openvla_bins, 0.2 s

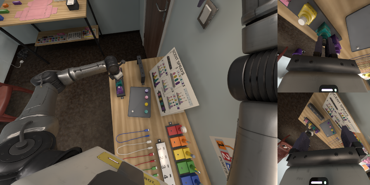R 153 -317 294, 0 13 99, 91 41 -5, 94. L -161 -107 716, 0 36 93, 74 63 -24, 13. Base. Head 24 69. Camera 751, 0 -36 -93

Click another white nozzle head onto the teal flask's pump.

128 128 128 128 128 128 255 128 130 132 128 128 128 0 128 128 128 128 128
